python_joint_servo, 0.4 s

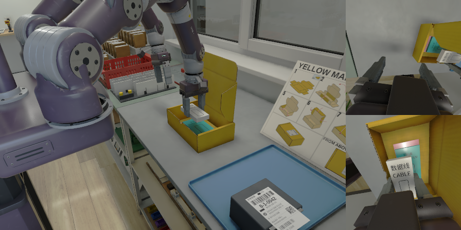R joints -24 63 1 85 0 32 -59, 488 1 888, -1 -1 -100, 99 -11 -1, 53. L joints 13 53 5 90 21 39 -36, 501 236 942, -2 -24 -97, -11 -96 24, 94. Torso joints 793. Base. Camera -6 -657 1323, 45 75 -48, 84 -55 -6
right.servo_j([-0.418, 1.097, 0.023, 1.478, -0.003, 0.556, -1.038])
right.gripper.move(0.053)
left.servo_j([0.219, 0.917, 0.084, 1.569, 0.370, 0.677, -0.634])
left.gripper.move(0.094)
torso.move(0.793)
base.move(0.000, 0.000, 0.000)

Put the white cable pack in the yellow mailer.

right.servo_j([-0.412, 1.178, -0.009, 1.354, -0.001, 0.619, -1.045])
right.gripper.move(0.044)
left.servo_j([0.220, 0.916, 0.085, 1.571, 0.371, 0.677, -0.635])
